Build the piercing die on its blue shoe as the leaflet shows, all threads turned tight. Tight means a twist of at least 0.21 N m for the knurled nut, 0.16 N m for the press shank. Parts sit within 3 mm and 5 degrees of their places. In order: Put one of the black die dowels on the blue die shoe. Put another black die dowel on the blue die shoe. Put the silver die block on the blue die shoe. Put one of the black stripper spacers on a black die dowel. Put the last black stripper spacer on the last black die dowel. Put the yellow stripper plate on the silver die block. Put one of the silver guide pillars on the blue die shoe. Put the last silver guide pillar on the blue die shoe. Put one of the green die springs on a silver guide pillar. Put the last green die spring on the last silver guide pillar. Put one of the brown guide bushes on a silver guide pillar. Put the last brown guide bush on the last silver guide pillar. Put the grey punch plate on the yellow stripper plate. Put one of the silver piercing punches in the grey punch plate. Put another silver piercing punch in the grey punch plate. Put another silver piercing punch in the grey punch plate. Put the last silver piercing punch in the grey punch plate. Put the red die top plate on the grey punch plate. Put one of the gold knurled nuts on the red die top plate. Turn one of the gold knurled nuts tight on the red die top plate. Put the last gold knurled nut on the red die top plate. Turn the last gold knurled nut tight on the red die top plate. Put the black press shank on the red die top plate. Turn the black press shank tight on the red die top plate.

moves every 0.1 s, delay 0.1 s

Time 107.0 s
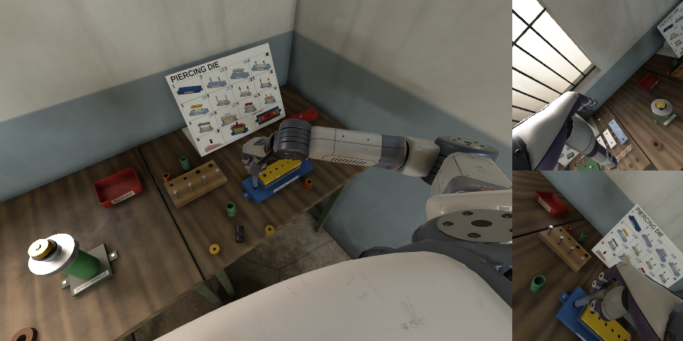C553 R498634350500600503429498571007t515534624i524555625m506557625r490543556l478542551e598587318 L350533247500600500541500409096t515512623i521394624m504394625r487393622l472396602e367552179 E476553

R500506500
R500506499
R500506499
R500506500
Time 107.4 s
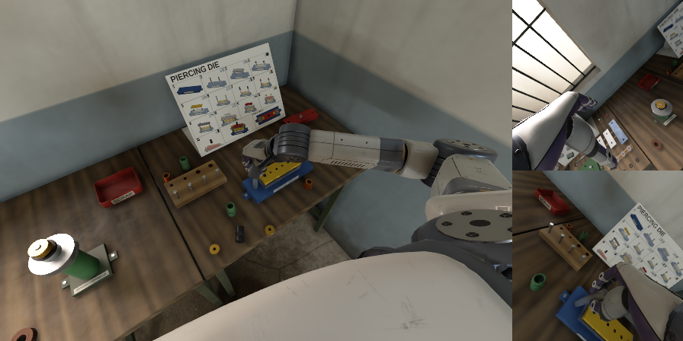C553 R498636350500600503429498570007t515534624i524555625m506557625r490543556l478542551e598587317 L350533247500600500541500409096t515512623i521394624m504394625r487393622l472396602e367552179 E476553

R500506500
R500505500
R500505500
R500505500
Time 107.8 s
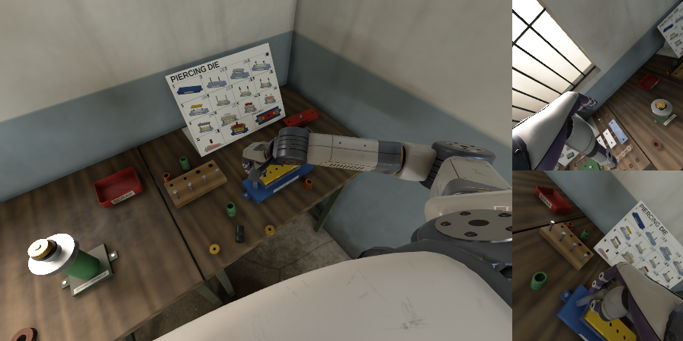C553 R498638350500600503429497570007t515534624i524555625m506557625r490543556l478542551e598588317 L350533247500600500541500409096t515512623i521394624m504394625r487393622l472396602e367552179 E476553

R500505500
hold
R500501500
hold
